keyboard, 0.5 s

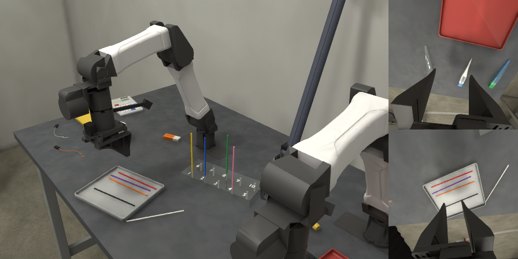R -204 536 891, 4 100 -3, 71 -6 -70, 35. L 169 547 449, 3 100 4, 62 2 -78, 75. Camera 655, -1 47 88, 100 2 0

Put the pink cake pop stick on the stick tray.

R> d99 r40 s8 k13 q12 j5 x1
